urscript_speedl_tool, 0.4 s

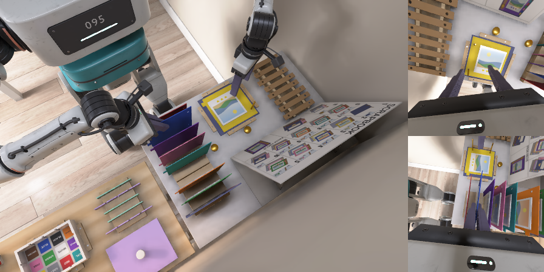R -93 701 276, 37 90 23, 52 0 -85, 5. L 158 772 462, -4 100 -7, -57 -8 -81, 72. Base. Camera 859, 4 94 33, 100 -4 0

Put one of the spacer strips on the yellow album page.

speedl(in_tool([0.074, 0.001, -0.151, 0.00, 0.00, 0.00]), a=5) # right
rq_move(255) # right
speedl(in_tool([0.020, -0.235, -0.021, -0.27, 0.21, -1.50]), a=5) # left
rq_move(179) # left
set_base([0.000, 0.000, 0.000])
